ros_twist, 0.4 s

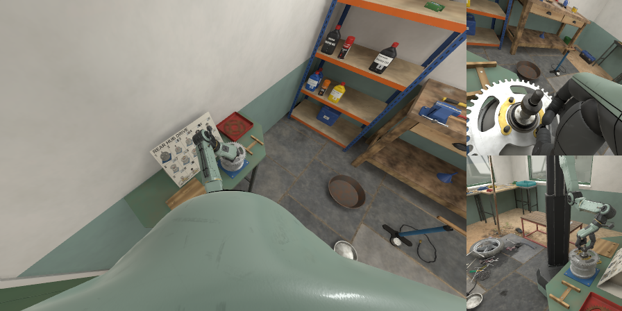R 616 -10 149, 14 -2 -99, -17 -98 0, 1, tips 22 42 129, 24 69 131, 8 54 76, -14 51 68. Base. Head -3 58. Camera 99 -4 992, 53 -3 -85, -5 -100 0

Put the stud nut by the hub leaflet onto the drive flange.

twist: {linear: {x: -0.002, y: 0.002, z: -0.011}, angular: {x: -0.02, y: 0.00, z: 0.00}}
gripper: {position: 0.000}
thumb: {thumb_x: 0.000, thumb_y: 0.000, thumb_z: 0.000}
index: {index_x: 0.000, index_y: 0.000, index_z: 0.000}
middle: {middle_x: 0.000, middle_y: 0.000, middle_z: 0.000}
ring: {ring_x: 0.000, ring_y: 0.000, ring_z: 0.000}
cmd_vel: {linear: {x: 0.000, y: 0.000}, angular: {z: 0.000}}
head: {pan: 0.00, tilt: 0.00}
